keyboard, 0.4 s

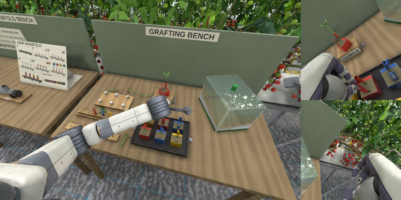R 491 320 306, 27 92 29, 63 -40 67, 16, tips 17 25 107, 17 69 108, 6 43 74, -10 40 66, -22 39 60. L 65 535 431, 3 100 8, -15 8 -99, 0, tips 15 -40 124, 16 -53 126, 6 -44 66, -10 -42 59, -21 -41 53. Base. Head 15 45. Camera 664, 0 71 71, 100 0 0

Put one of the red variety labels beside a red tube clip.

L> a1 f2 s1 i2 e1 l1
